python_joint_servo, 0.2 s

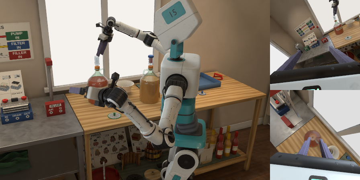R joints 112 39 -86 53 -98 94 27, 653 -388 388, 38 -10 -92, -24 -97 0, 41. L joints 5 65 52 91 116 -90 118, 426 482 451, 73 -63 -27, -67 -61 -41, 128. Torso joints 385. Base. Camera -25 1582 950, 19 -91 -38, -98 -21 1
right.servo_j([1.946, 0.674, -1.503, 0.928, -1.707, 1.636, 0.470])
right.gripper.move(0.041)
left.servo_j([0.089, 1.143, 0.912, 1.581, 2.020, -1.578, 2.062])
left.gripper.move(0.128)
torso.move(0.385)
base.move(0.000, 0.000, 0.000)

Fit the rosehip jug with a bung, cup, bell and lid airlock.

right.servo_j([1.984, 0.806, -1.527, 1.074, -1.693, 1.666, 0.522])
left.servo_j([0.086, 1.137, 0.913, 1.585, 2.016, -1.578, 2.060])
torso.move(0.387)
